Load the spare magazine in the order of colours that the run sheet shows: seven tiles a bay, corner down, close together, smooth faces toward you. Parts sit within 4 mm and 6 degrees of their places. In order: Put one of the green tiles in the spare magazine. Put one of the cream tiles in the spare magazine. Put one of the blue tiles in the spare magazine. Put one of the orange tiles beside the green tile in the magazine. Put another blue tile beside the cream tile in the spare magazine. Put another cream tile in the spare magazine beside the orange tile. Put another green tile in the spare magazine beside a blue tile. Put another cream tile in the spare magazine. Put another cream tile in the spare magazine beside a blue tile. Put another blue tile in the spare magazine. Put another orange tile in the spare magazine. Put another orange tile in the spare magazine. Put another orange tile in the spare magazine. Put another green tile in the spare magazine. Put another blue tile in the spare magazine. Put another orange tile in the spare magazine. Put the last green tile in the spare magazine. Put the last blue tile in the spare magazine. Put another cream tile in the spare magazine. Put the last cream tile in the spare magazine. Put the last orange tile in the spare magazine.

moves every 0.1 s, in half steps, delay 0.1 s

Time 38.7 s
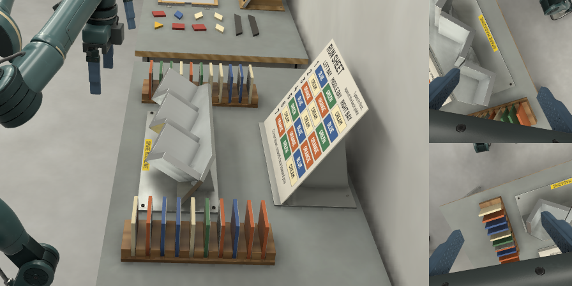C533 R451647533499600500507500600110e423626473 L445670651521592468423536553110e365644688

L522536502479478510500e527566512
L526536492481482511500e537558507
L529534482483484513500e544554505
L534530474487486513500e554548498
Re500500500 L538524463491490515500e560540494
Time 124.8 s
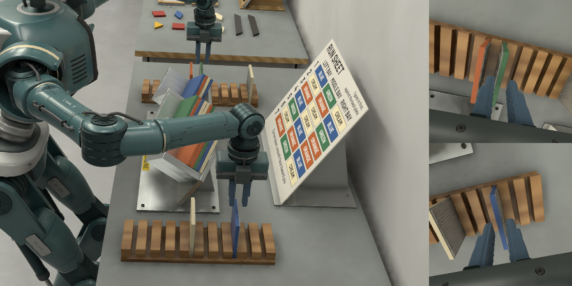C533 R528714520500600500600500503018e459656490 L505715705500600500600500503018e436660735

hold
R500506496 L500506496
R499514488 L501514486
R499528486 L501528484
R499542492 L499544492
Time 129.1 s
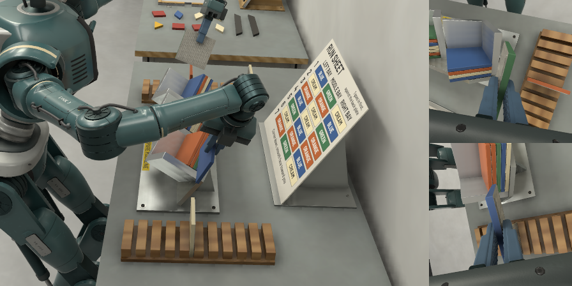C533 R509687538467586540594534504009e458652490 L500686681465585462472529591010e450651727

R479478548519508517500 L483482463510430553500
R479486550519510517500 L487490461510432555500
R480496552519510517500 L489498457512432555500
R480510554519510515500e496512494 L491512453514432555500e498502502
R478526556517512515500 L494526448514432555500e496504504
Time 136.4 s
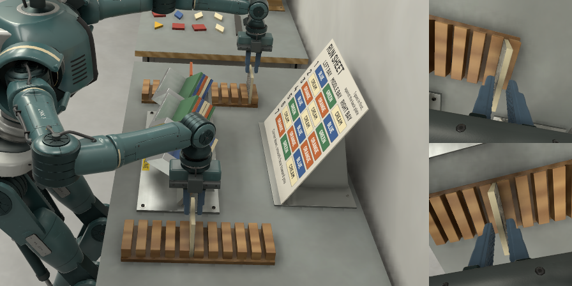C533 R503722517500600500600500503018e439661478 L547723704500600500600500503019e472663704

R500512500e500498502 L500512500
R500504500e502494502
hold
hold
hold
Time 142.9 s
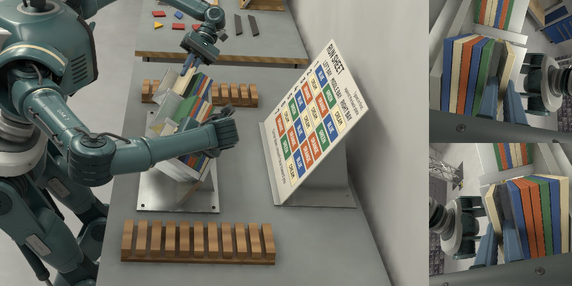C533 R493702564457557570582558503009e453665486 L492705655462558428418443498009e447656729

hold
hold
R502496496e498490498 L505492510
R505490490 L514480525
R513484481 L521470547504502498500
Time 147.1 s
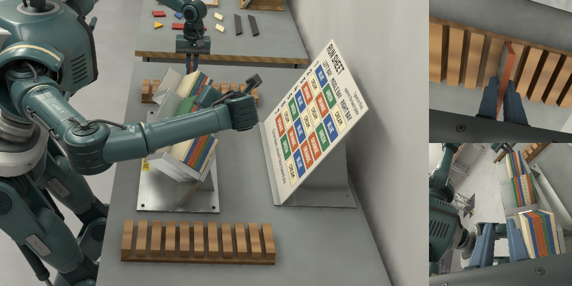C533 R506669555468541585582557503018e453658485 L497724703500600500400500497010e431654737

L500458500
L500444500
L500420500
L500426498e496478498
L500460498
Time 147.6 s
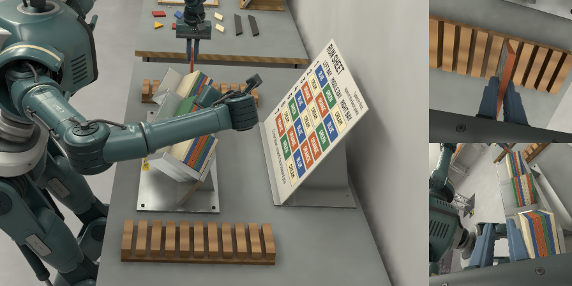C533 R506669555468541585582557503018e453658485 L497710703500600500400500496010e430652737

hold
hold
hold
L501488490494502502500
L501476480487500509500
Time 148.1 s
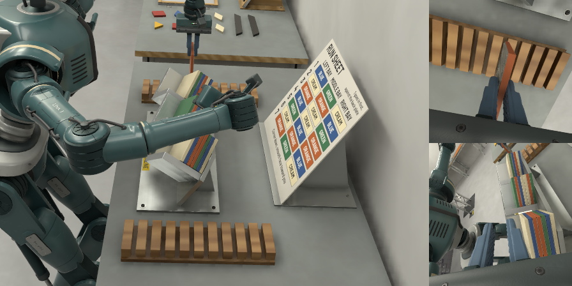C533 R506669555468541585582557503018e453657485 L497707702500600500400500496010e430650737

L500464466479500514500
R500500500 L501454456475498518500
L501448452471498520500
L501448452471496520500
L501450454471496520500
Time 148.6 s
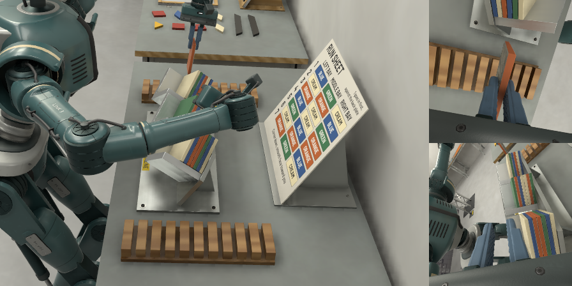C533 R506669555468541586582557503018e453657485 L497695691484596476402482497010e436646733

L501450452471494520500
L500452448471492520500
L500458444473492520500e523488484
L502466438473492520500e523492484
L501476432473490520500e523500486
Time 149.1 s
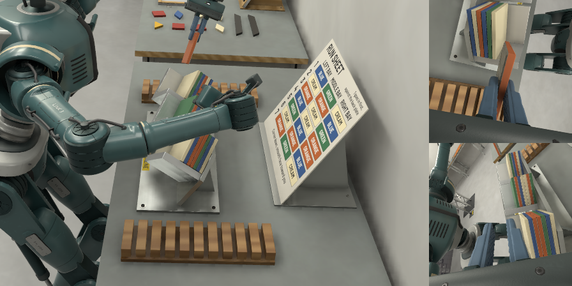C533 R506669555468541585582557503018e453657485 L497685678470584454406465497010e442644730

L497496430473488520500e518512493
L491516430473486520500e514520497
L483538435475488520500e508528501
L480552443479490517500e504530504
L481550457485490515500
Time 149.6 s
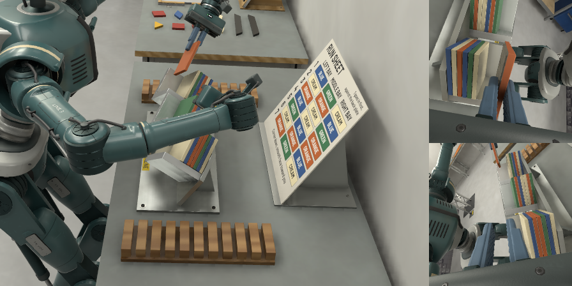C533 R506669555468541585582557503018e453658486 L494690659462563432415447498010e447649728

L486538471491492511500
L491522487
L496508496498500500500
hold
hold
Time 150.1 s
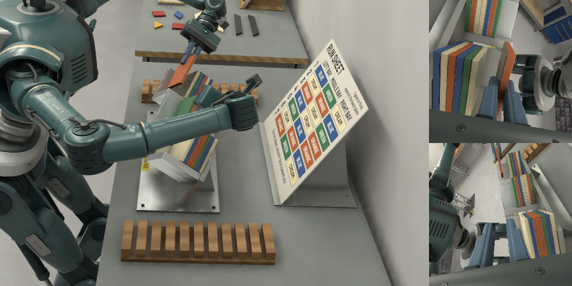C533 R506669555468541585582557503018e453657486 L492695655462558428418443497010e447652729

L498514500
L496528500
L494536500
L492532501
L492522499
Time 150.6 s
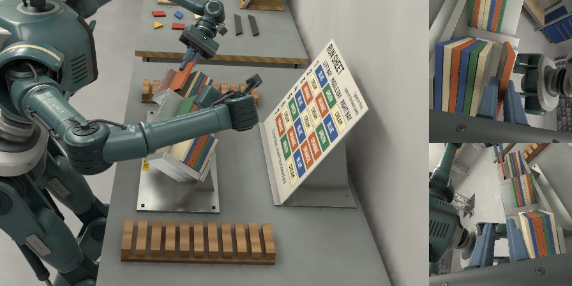C533 R506669555468541585582557503018e453657485 L491701655462558428418443497010e446654729

L494512498
hold
hold
hold
L500498500500500500514
L500498500500500500509
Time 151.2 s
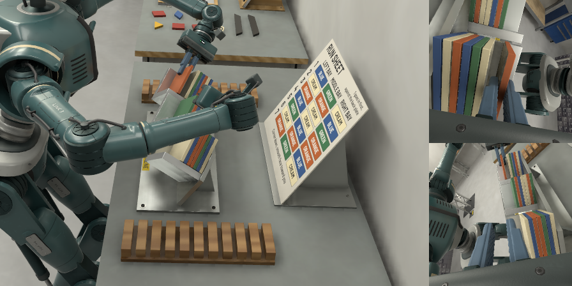C533 R506669555468541585582557503018e453657485 L490703655462558428418443497010e446655730

hold
hold
L503496508
L510484521
L518466535498498500500
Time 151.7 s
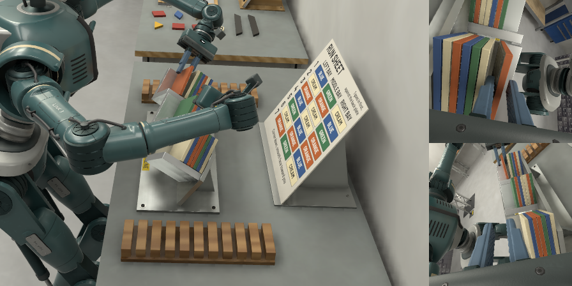C533 R506669555468541586582557503018e453657485 L490703656462558428418443497019e446655730

L527448542494496500500
L531430538490494501500
L530416522484490499500
L527412508480486499500e494504504
L524416504480486499500e496514504
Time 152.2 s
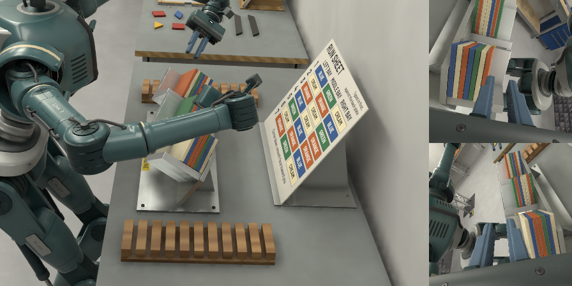C533 R506669555468541586582557503018e453658485 L498686664467552421418443497019e444653731

L520428505482488499500e494516504
L516444503486490499500e498508502
L510464501490494501500
L504484500
L502496500
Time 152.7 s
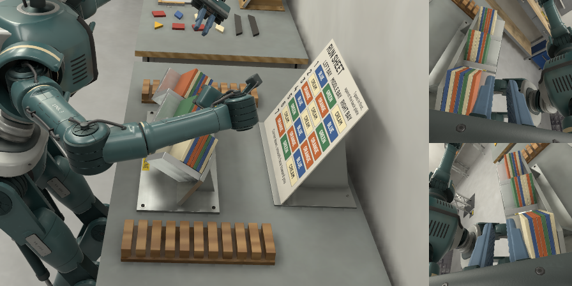C533 R506669555468541586582557503018e453658486 L502671665474541413418443497019e444655731

hold
hold
hold
hold
hold
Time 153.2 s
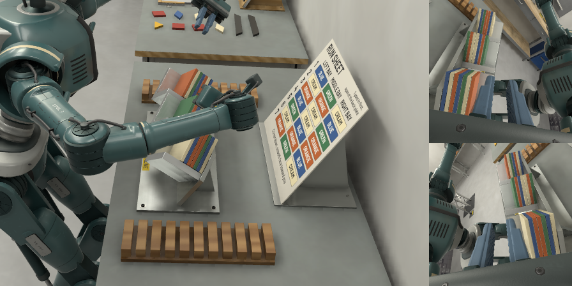C533 R506669555468541585582557503018e453658486 L502670665474541413418443498019e444655731

hold
hold
hold
hold
hold
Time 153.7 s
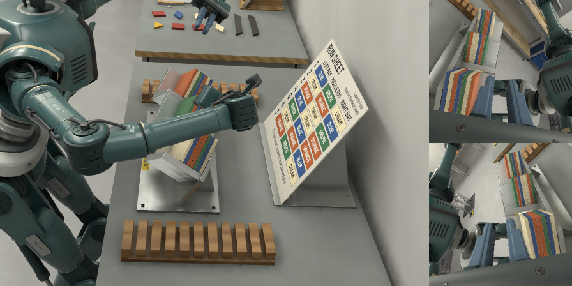C533 R506669555468541585582557503018e453658486 L502671665474541413418443498019e444655731

done
